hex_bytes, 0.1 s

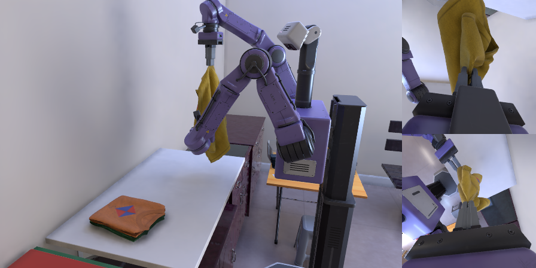R 39 93 1289, 0 100 0, -82 0 57, 2. L 24 364 1208, 17 8 98, -99 0 17, 12. Base. Camera 610, 0 30 95, 100 0 0

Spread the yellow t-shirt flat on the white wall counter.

800800800800800800FFF8007FA801800800800ECF800800800
